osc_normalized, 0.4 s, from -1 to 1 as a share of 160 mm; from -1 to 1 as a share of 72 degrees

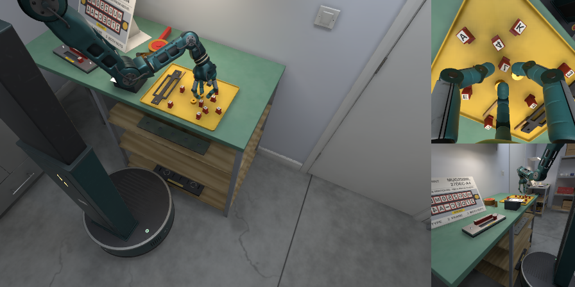R 399 -297 981, -14 -2 -99, -15 99 1, 29, tips 0 -23 153, 20 12 153, -19 11 153. Base. Camera -354 -683 1836, 52 21 -82, 44 -90 5

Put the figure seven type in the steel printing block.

[-0.001, 0.000, -0.063, 0.001, 0.001, 0.007, 0.61, 0.000, 0.000, 0.000, 0.000, 0.000, 0.000, 0.000, 0.000, 0.000, 0.000, 0.000, 0.000]
